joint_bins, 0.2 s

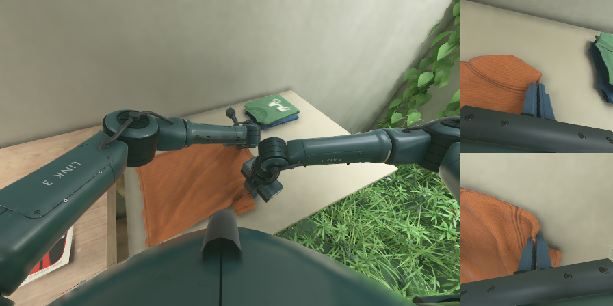R joints 76 36 -101 117 -115 73 142, 377 -85 15, 11 9 -99, -82 -55 -15, 4. L joints 79 -8 -113 55 41 -69 -75, 628 -27 24, 71 22 -67, 30 -95 1, 2. Torso joints 398. Base. Head -2 48. Camera 108 -3 504, 67 -2 -74, -4 -100 0

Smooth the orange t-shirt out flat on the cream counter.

137 130 127 134 135 129 130 5 134 131 131 135 131 124 126 0 127 128 128 128 128 128
